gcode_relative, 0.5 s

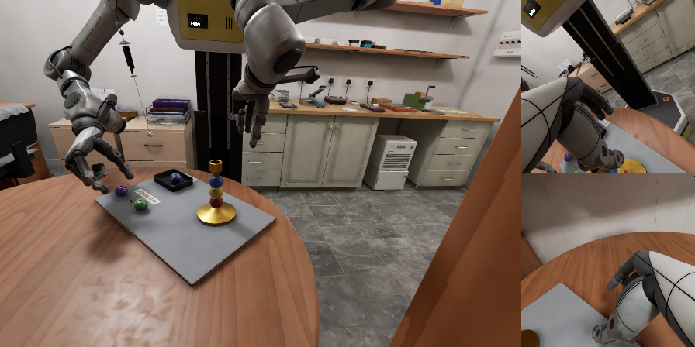R 568 -171 123, 20 68 -70, 96 -28 0, 40, tips 12 12 134, 16 90 136, 7 47 80, -11 44 71. L 514 134 231, -13 -6 -99, 94 32 -15, 59, tips 12 -13 134, 26 -89 135, 7 -89 135, -11 -44 71. Base. Camera 1071 120 392, -90 8 -43, 5 100 6

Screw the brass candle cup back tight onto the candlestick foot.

T1 G91 G1 X-1.8 Y-111.3 Z27.7 A-0.5 B0.4 C-4.8 S40.3
T2 G91 G1 X-3.8 Y10.4 Z3.2 A0.4 B0.8 C11.1 S59.6
